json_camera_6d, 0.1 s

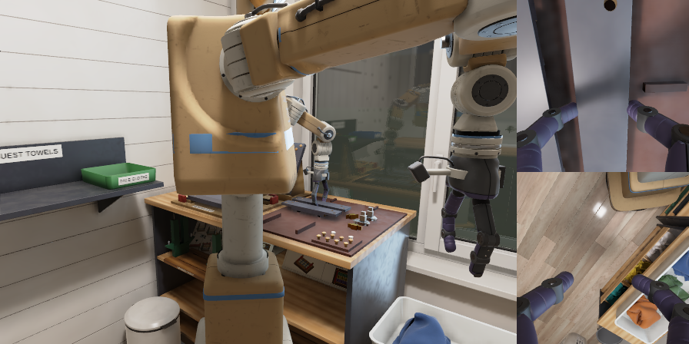R 305 121 507, 0 98 19, 10 -19 98, 61, tips 0 -39 146, 0 38 147. L 265 129 1464, 1 98 19, 64 -15 75, 47, tips 0 32 146, 0 -32 146. Base. Camera 1310, 0 -98 -19
{"right": {"position": [0.305, 0.121, 0.507], "rotation": [-0.995, -0.014, 0.095, 0.096, -0.190, 0.977], "gripper": 0.061, "thumb": [0.000, -0.039, 0.146], "index": [0.000, 0.038, 0.147]}, "left": {"position": [0.265, 0.129, 1.464], "rotation": [-0.765, -0.120, 0.633, 0.645, -0.150, 0.750], "gripper": 0.047, "thumb": [0.000, 0.032, 0.146], "index": [0.000, -0.032, 0.146]}, "base": [0.000, 0.000, 0.000]}

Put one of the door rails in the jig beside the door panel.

{"right": {"position": [0.305, 0.122, 0.507], "rotation": [-0.995, -0.013, 0.095, 0.096, -0.190, 0.977], "gripper": 0.061, "thumb": [0.000, -0.039, 0.146], "index": [0.000, 0.039, 0.147]}, "left": {"position": [0.265, 0.114, 1.460], "rotation": [-0.765, -0.120, 0.633, 0.644, -0.151, 0.750], "gripper": 0.032, "thumb": [0.000, 0.023, 0.143], "index": [0.000, -0.017, 0.143]}, "base": [0.000, 0.000, 0.000]}
